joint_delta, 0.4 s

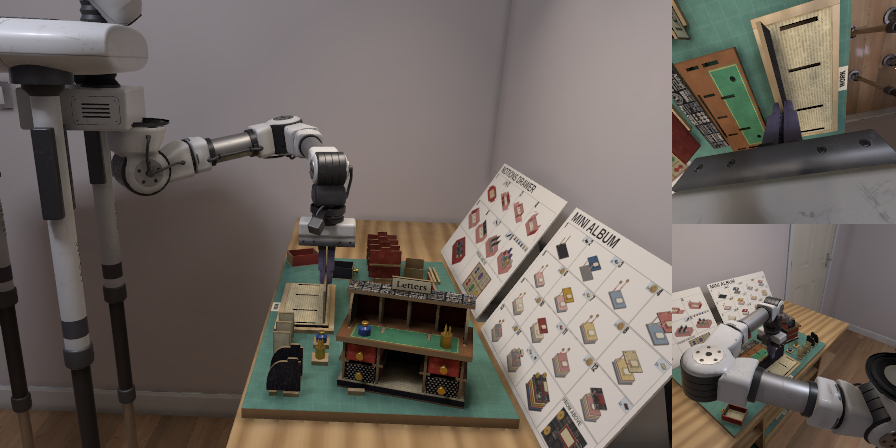R joints -28 100 90 114 81 86 14, 630 -224 90, 0 -1 -100, -99 17 0, 3. Torso joints 608. Base. Camera 480 -1208 506, 16 94 -29, 99 -16 3

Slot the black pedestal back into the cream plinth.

R500498502500501499500512 B500500500
